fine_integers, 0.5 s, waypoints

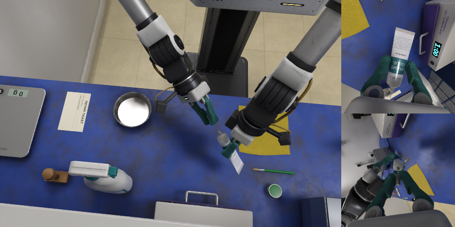R 490 -114 154, 61 60 -51, -23 -48 -85, 8. L 544 -53 115, 36 -24 -90, 79 -44 43, 30. Camera 707 -189 750, -35 -3 -94, -10 100 0
49005,-11395,15401,-20583,6545,-5749,770,54386,-5264,11497,23614,13638,2674,3027

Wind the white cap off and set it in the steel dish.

47232,-17799,14378,-23456,6687,-6587,798,53312,-8547,10488,25836,10478,4248,2448
